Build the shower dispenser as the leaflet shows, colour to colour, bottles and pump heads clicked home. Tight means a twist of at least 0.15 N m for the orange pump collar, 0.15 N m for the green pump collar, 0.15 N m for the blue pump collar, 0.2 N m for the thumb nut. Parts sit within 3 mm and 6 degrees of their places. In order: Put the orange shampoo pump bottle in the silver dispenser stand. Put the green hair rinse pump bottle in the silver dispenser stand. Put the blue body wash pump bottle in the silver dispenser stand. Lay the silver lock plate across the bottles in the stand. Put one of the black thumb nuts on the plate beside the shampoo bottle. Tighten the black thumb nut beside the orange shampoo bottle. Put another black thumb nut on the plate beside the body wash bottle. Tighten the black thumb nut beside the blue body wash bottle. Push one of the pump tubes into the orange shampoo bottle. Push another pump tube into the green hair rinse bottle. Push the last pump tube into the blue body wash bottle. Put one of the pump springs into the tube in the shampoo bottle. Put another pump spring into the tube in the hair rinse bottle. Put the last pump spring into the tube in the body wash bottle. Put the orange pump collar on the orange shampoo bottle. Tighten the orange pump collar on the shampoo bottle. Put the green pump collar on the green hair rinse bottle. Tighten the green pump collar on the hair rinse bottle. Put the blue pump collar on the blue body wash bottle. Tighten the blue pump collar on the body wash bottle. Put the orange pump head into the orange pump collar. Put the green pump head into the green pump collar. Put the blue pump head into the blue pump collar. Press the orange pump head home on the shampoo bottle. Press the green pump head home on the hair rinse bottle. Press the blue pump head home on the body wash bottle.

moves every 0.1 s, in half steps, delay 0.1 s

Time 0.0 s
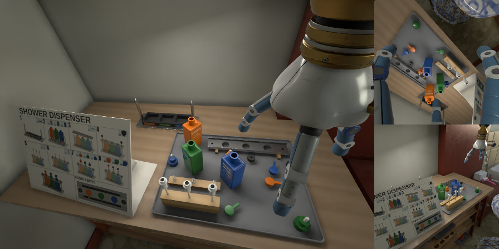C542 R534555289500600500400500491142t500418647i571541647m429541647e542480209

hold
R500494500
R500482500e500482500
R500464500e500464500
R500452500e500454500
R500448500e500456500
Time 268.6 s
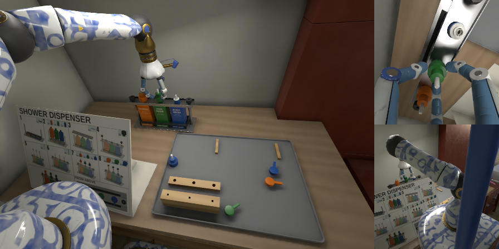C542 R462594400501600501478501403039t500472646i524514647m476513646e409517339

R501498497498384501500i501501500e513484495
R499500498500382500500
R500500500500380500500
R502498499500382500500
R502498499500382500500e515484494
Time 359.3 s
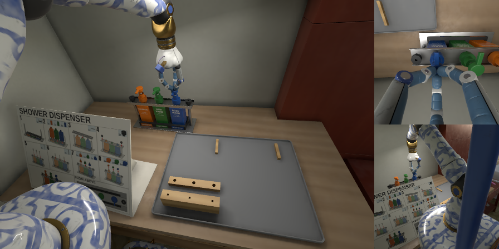C542 R480583395500600502427499569003t500491646i508505646m492505645e440498328

Rt500513494i484490490m515490490
R497526503t500510494i487491491m513492491
R497512503t500496499i500499498m500500498
R499500503t500480502i516509502m484509502
R498486501498500501500t500476503i523513503m478513503
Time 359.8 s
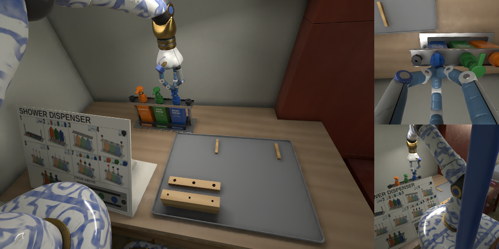C542 R480583395500600501427499569000t500491643i506503643m493503643e440498328

R499472498t500475503i522513504m479513504
R497460497t500489501
R493448488i505503500m495503500e484474485
R486434467t500501500
R481432456
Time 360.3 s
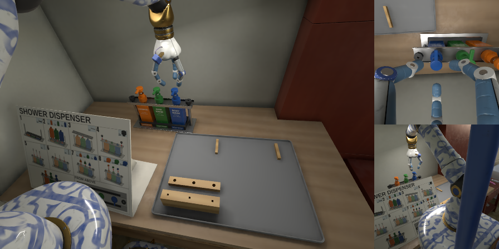C542 R479574393500600500427499569051t500466647i529517647m471517646e438495326

R483446459
R488468474
R494486489
hold
hold
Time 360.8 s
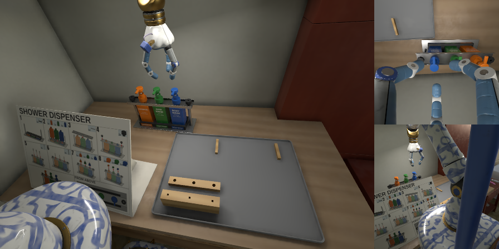C542 R476564386500600501427499569051t500467647i529517646m471517646e434485318

hold
hold
hold
hold
hold
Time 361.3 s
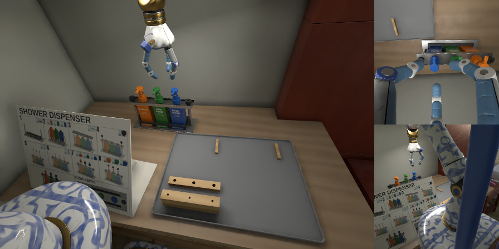C542 R476564386500600500427500569051t500467647i529517646m471517646e434485318

hold
hold
hold
hold
hold
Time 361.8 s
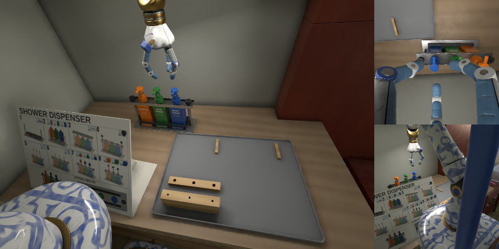C542 R476564386500600500427500569051t500467647i529517646m471517646e434485318

done
